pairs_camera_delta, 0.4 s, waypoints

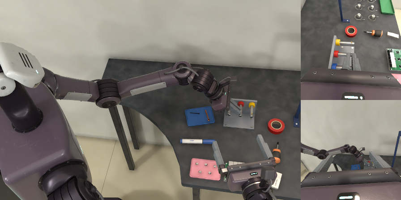R 229 114 942, -16 -73 67, 99 -14 8, 110. L 332 39 1373, 71 52 47, -20 79 -58, 5. Camera 2042, -11 -60 -79

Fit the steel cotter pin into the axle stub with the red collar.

R: position x=+0 y=+0 z=+0 rotation rx=+0.0 ry=+0.0 rz=+0.0 | L: position x=+1 y=+7 z=+10 rotation rx=+0.5 ry=-2.5 rz=+1.8 grip=-5
